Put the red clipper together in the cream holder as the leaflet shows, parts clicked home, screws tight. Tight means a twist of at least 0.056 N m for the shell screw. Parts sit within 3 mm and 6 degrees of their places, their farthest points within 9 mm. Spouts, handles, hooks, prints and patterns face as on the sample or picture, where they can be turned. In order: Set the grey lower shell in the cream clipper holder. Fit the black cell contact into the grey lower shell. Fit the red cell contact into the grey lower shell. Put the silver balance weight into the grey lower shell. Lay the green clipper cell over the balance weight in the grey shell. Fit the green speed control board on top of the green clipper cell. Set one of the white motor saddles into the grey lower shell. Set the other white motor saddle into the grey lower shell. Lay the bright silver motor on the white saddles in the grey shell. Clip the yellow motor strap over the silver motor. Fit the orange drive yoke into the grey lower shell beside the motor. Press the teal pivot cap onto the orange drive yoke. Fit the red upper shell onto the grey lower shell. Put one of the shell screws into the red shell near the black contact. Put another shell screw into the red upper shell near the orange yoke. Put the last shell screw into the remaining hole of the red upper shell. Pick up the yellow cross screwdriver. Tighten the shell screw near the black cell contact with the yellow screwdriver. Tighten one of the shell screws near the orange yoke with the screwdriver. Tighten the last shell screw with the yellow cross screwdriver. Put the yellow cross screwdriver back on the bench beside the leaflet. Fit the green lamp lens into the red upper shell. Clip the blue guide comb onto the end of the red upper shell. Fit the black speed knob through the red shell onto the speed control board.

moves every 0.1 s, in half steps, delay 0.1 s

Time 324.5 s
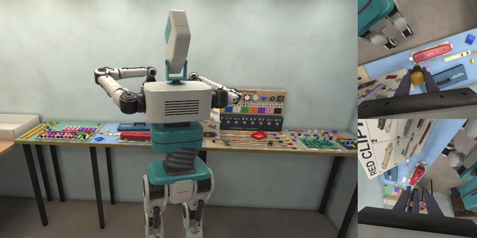C521 R481617614434573484524500403044e594597613 L456626609499600499402500520035e391561573

L500500500501494498500
L500492500501484498500
R500500500 L497488501500460500500
L497492501502436501500
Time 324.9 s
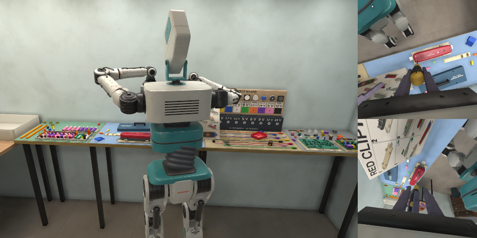C521 R481617614434573484524500403044e594597613 L456626609500600499401500516035e391561572

L496498499502426501500e500484493
L496498499500424500500
L497498498500424500500
L498500499500424500500e500484493
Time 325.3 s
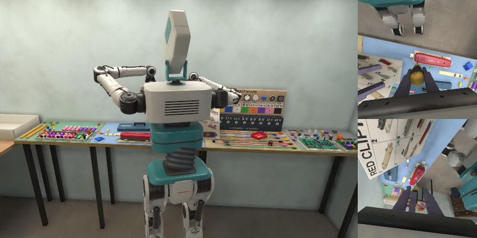C521 R481617614434573484524500403044e594597613 L455624609500600500405500469035e391558571

L497500498500424500500
L497498498500424500500
L498500496500424500500e500484493
L498500496500424500500
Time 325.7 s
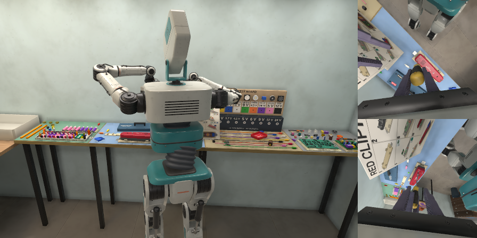C521 R481617614434573484524500403044e594597613 L455624609500600500444500417035e391555570

L499498497500422500500
L501500496500422500500e504482493
L501500496500424500500
L501498496500424500500
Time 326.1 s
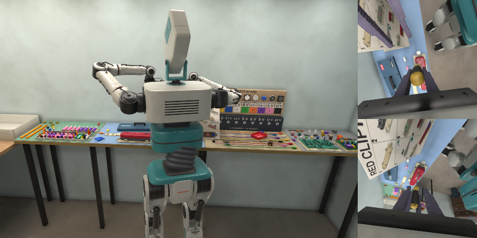C521 R481617614434573484524500403044e594597613 L454624608500600500500500400035e391552568

L501498496500424500500e504482493
L502500497500424500500
L502500497500424500500
L502498497500424500500e507480493
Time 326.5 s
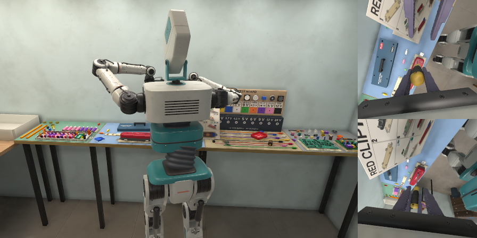C521 R481617614434573484524500403044e594597613 L454624607500600500549500413035e392548567

L502500497500424500500
L504498498500422500500
L504498498500422500500e512478493
L503498499500424500500
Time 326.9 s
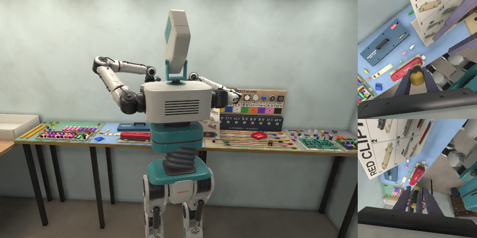C521 R481617614434573484524500403044e594597613 L455624607500600500592500461035e394544566

L504500501500424500500
L504500501501424498500e514478493
L503498502500424500500
L504498501500424500500
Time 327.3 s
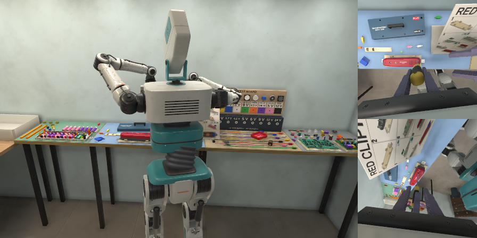C521 R481617614434573484524500403044e594597613 L456624607500600500598500519035e397539564

L504500501500424500500e516478491
L503500499500424500500
L503498502500422500500
L502498504500422500500e519476493
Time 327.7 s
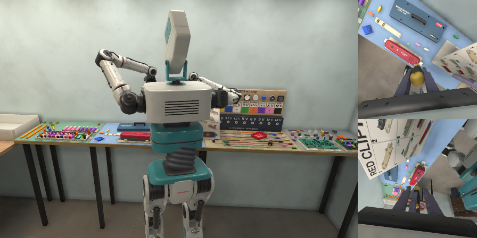C521 R481617614434573484524500403044e594597613 L457624607500600500571500570035e400535563

L502500504500424500500
L501500503502430501500
L501504503502456501500
L500510500
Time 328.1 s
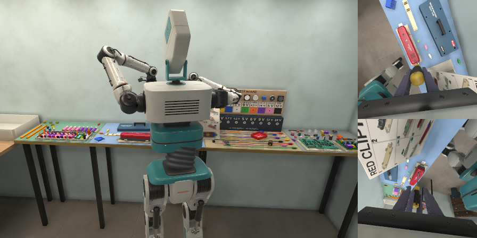C521 R481617614434573484524500403044e594597613 L457624608500600500521500598035e404530562

L500512500
L500510500500506500500
L498510499500534500500e492510504
L497510498501564498500e484518506
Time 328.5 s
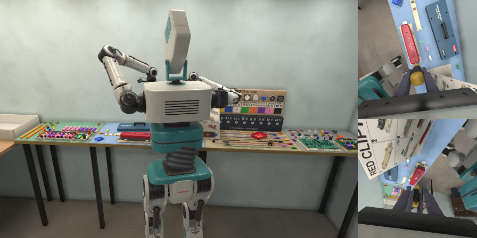C521 R481617614434573484524500403044e594597613 L457626608499600500516500599035e405530562

L497510498501576498500e478524507
L497510498500578500500e479526510
L497510498500580500500e477528509
L494510498500580500500e478526507
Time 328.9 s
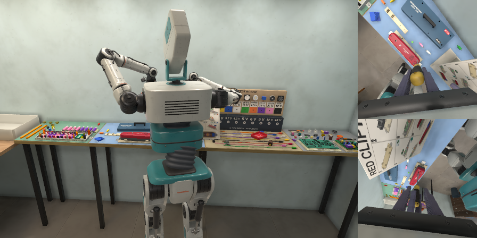C521 R481617614434573484524500403044e594597613 L457626607499600500563500578035e401534563

L494510498500580500500e481526507
L496510499500580500500e481526507
L496510499500580500500e483524508
L494510501500580500500e484524506
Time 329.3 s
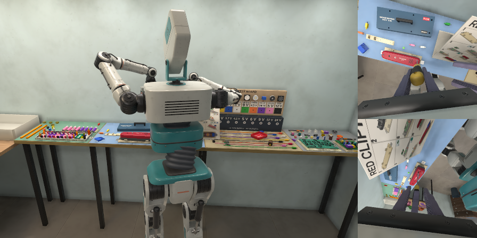C521 R481617614434573484524500403044e594597613 L456626607500600500596500529035e397539564

L494510501500580500500e486524507
L493510503500580500500e486524507
L493510503500580500500e487524506
L495510504500580500500e488524507
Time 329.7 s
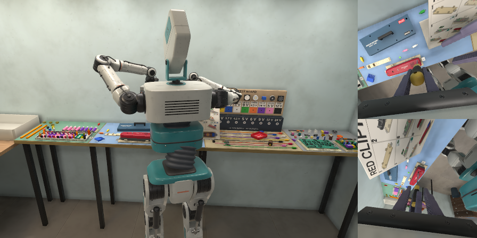C521 R481617614434573484524500403044e594597613 L456626607500600500595500470035e394543566

L495510504500580500500e490524508
L495510504500580500500e491522506
L497510505500580500500e491520506
L497510505502578501500e491520506
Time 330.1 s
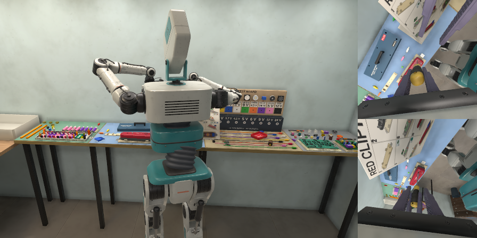C521 R481617614434573484524500403044e594597613 L455626607500600499562500421035e393548567

L498510503503578499500e494520506
L497510505501580498500e492522504
L498510506500580500500e496518507
L499510504500580500500
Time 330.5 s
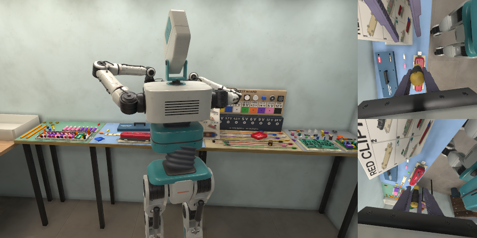C521 R481617614434573484524500403044e594597613 L454626608500600500507500400035e391551568

L501510506502580501500
L501510506501580498500
L501510506501580498500e497516505
L502510504501580498500e498512503
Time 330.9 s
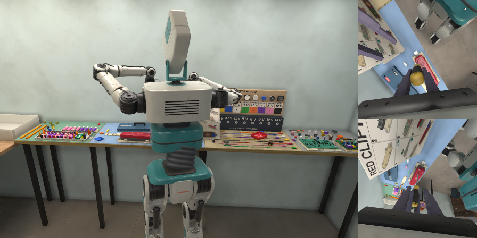C521 R481617614434573484524500403044e594597613 L455626609500600499450499413035e391555570

L503510502503580499500e497516505
L503510502503580499500e497518505
L502510504501580498500e497518505
L502510504501578498500e498518506
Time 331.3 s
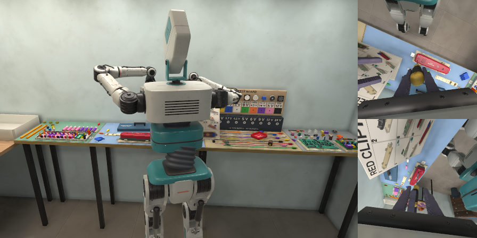C521 R481617614434573484524500403044e594597613 L455626609499600500410499457035e391557571

L503510502501578498500e498518506
L504510501501574498500e498516503
L502510501501548498500
hold
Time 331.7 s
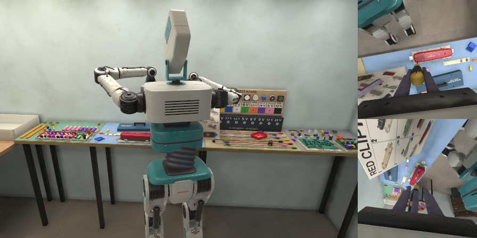C521 R481617614434573484524500403044e594597613 L456626609499600500401500512035e391560572

L499510502501504498500
hold
L500508500
L499500502501494498500
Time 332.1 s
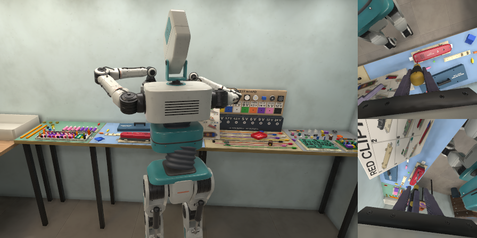C521 R481617614434573484524500403044e594597613 L456626609500600500402500520035e391561572

L499490502501484498500
L499488502500460500500
L497492501502436501500
L496498499500426500500e500482493
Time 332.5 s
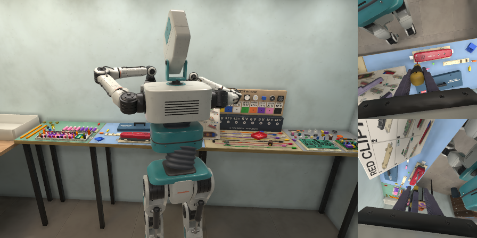C521 R481617614434573484524500403044e594597613 L456624610500600500400500504035e391560572

L496500499500424500500
L497500498500424500500
L497500498500424500500
L497498498500424500500e500484493
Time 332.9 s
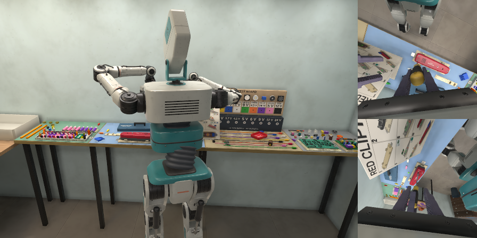C521 R481617614434573484524500403044e594597613 L455624609500600500418500443035e391557570

L498498496500424500500
L498500496500424500500
L498500496500424500500e503484492
L499498497500424500500
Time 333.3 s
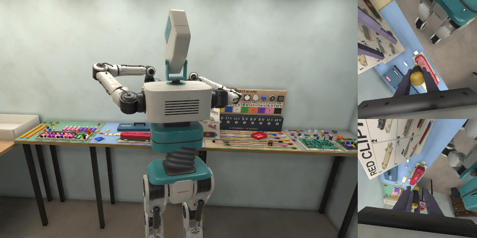C521 R481617614434573484524500403044e594597613 L454625609500600500463500407035e391554569

L501498496500424500500
L499500497500422500500e506480494
L499500497500422500500
L502498497500424500500
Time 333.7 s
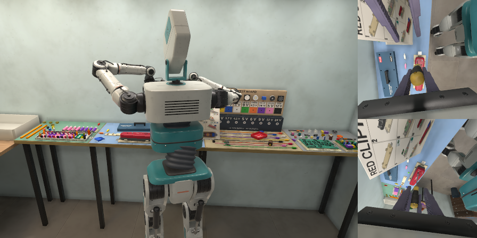C521 R481617614434573484524500403044e594597613 L454624608500600500522500402035e391550567

L503500495500424500500e509482494
L502500497500424500500
L502498497498424499500
L502498497498424499500e509480494
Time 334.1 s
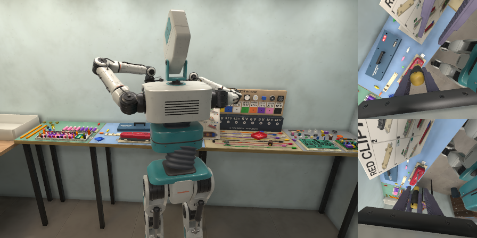C521 R481617614434573484524500403044e594597613 L455624607500600500572500431035e393546566

L502500497500424500500
L504500498502424501500
L504498501500422500500e513478494
L503498499500422500500
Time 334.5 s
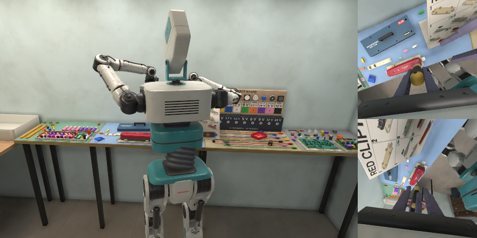C521 R481617614434573484524500403044e594597613 L456625607500600500598500482035e395542565

L503498499500424500500
L504500501500424500500e516478494
L503500502500424500500
L504498501500424500500
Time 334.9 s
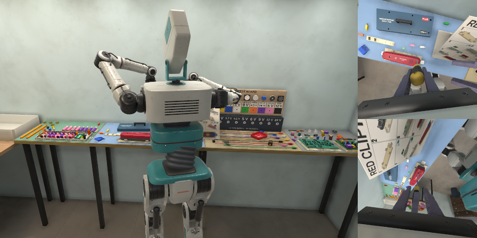C521 R481617614434573484524500403044e594597613 L456624607500600500594500533035e398537564

L503498502500424500500e520476492
L503500502500424500500
L503500502500424500500
L501498503502422501500
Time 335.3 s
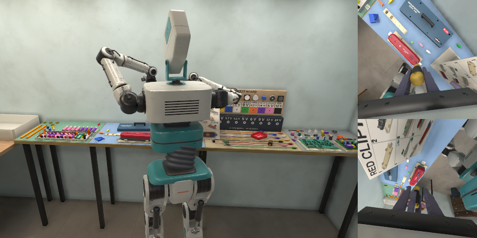C521 R481617614434573484524500403044e594597613 L457625607500600499554501584035e402533562

L502500504503428499500e509490497
L501504503500456500500
L500510500
L500512500
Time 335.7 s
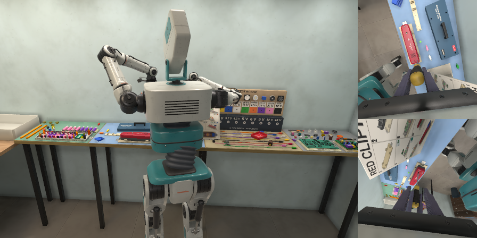C521 R481617614434573484524500403044e594597613 L457625608500600500515500599035e405530562

L500510500500506500500
L498510499500534500500
L498510496501564498500
L497510498501576498500
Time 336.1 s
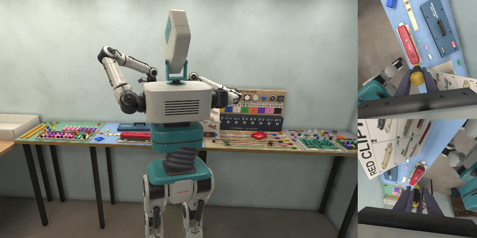C521 R481617614434573484524500403044e594597613 L457626607499600500532500595035e404532563

L497510498500578500500
L497510498500580500500e480526508
L494510498500580500500e482524505
L494510498500580500500e482524505
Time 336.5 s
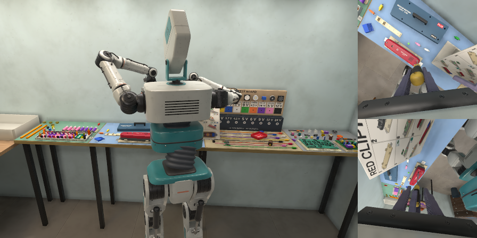C521 R481617614434573484524500403044e594597613 L457626607499600500574500567035e399537564

L496510499500580500500e483524508
L494510501500580500500e484524509
L494510501500580500500e486524507
L494510501500580500500e487524506
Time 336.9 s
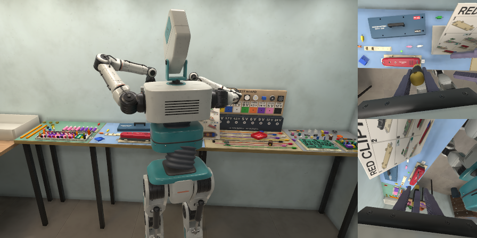C521 R481617614434573484524500403044e594597613 L456626606500600500599500514035e396541565

L494510501500580500500e487524506
L493510503500580500500e487524506
L495510504500580500500e489520505
L495510504500578500500
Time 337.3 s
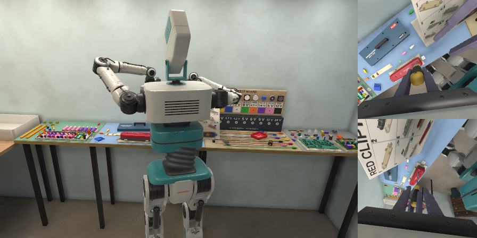C521 R481617614434573484524500403044e594597613 L455626607500600500586500449035e393546566

L497510505500578500500
L497510505500580500500
L497510505501580498500e492518504
L497510505501580498500e493516503
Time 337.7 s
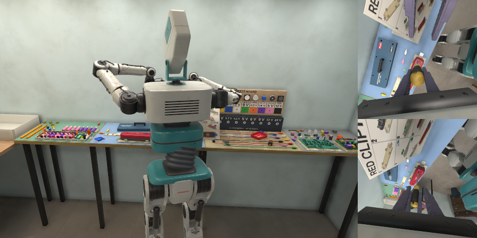C521 R481617614434573484524500403044e594597613 L455626607500600499543500410035e392550568

L499510504503580499500e494520506
L499510504502580501500e496520507
L498510506500580500500e496518507
L499510504501580498500e497516505
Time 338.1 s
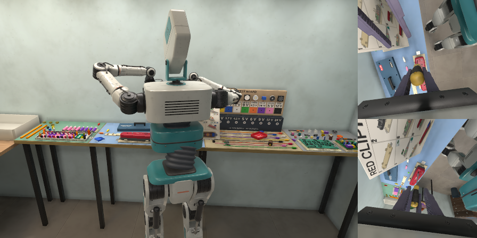C521 R481617614434573484524500403044e594597613 L455626608500600499485499401035e391553569

L499510504501580498500
L502510504500580500500
L502510504500578500500
L502510504501578498500e497518505
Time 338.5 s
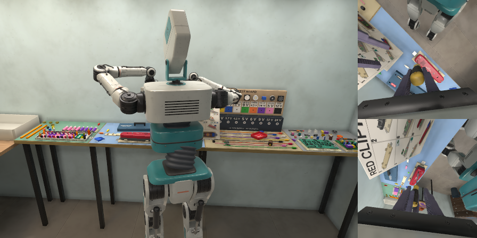C521 R481617614434573484524500403044e594597613 L455626609500600499432499427035e391557570

L502510504501580498500e498512503
L503510502501580498500e499514504
L503510502503580499500e499514504
L504510501501580498500
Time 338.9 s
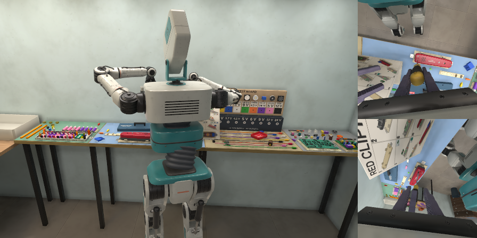C521 R481617614434573484524500403044e594597613 L456626609500600499403499477035e391559572

L503510499501574498500
L502510501501546498500
L499510502501518498500
hold
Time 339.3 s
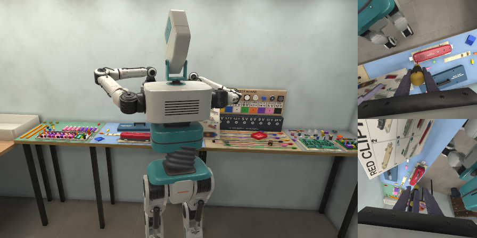C521 R481617614434573484524500403044e594597613 L456626609500600500402500518035e391562573

hold
L502500501500494500500
L500490500500484500500
L497488501503460499500
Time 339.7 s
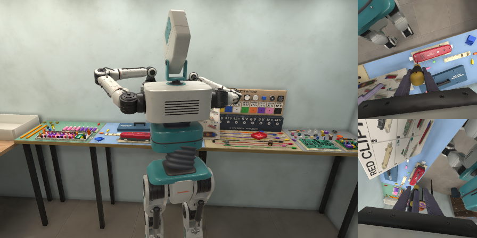C521 R481617614434573484524500403044e594597613 L456626609500600499401500516035e391562573

L497492501503436499500e498484492
L496498499500426500500e502482494
L496500499499424502500
L497500498500424500500
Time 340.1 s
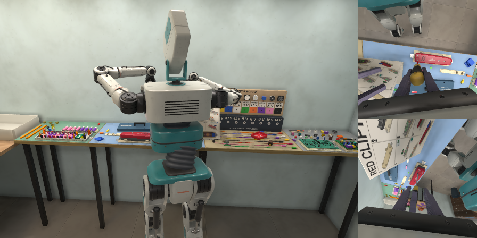C521 R481617614434573484524500403044e594597613 L455624609500600500405500469035e391559571

L498498499500424500500e500484493
L497498498500424500500
L497500498500424500500
L498500496500424500500e500484493
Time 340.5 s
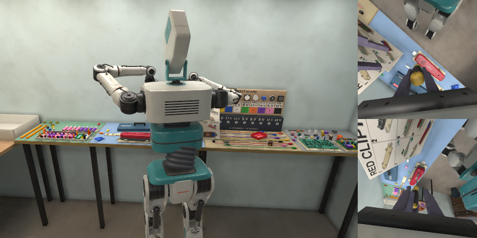C521 R481617614434573484524500403044e594597613 L455624609500600500438500421035e391556570

L498500496500424500500
L499500497500424500500
L499498497500422500500e503482492
L501498496500422500500
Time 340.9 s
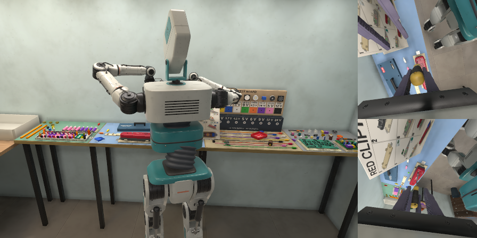C521 R481617614434573484524500403044e594597613 L454625608500600500492500400035e391553569

L501498496500424500500
L501500496500424500500e504482493
L502500497500424500500
L502500497500424500500
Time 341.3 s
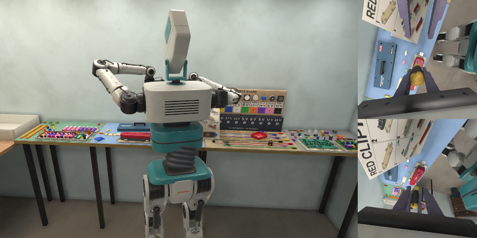C521 R481617614434573484524500403044e594597613 L454625607500600500549500413035e392549567

L502498497500424500500e507480493
L502498497500424500500
L504498498500424500500
L504500498500422500500e510480492
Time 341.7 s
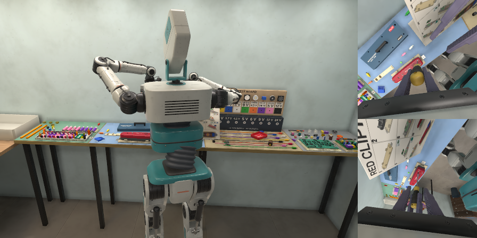C521 R481617614434573484524500403044e594597613 L455624607499600500585500448035e393545566

L503500499500422500500
L504498501500424500500e512478493
L504498501501424498500
L504500501501424498500
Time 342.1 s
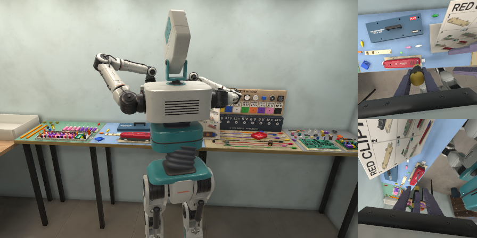C521 R481617614434573484524500403044e594597613 L456624607500600500599500512035e396541565

L503500499500424500500e517476492
L503498502500424500500
L503498502500424500500
L503500502500424500500e521478494
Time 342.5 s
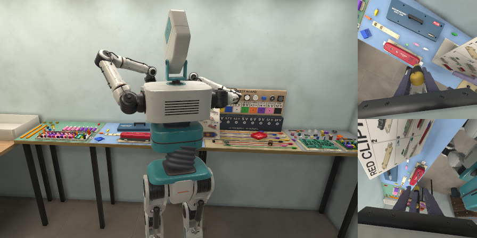C521 R481617614434573484524500403044e594597613 L457624607500600500576500565035e399536563

L503500502500422500500
L502498504500422500500
L501500503500430500500e520478492
L501504503500458500500
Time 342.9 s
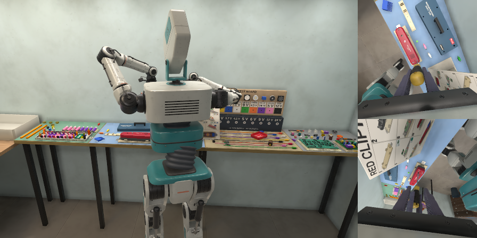C521 R481617614434573484524500403044e594597613 L457625608500600500527500596035e403532562

L500510500502486501500
L500512500
L500510500500506500500
L498510499500534500500
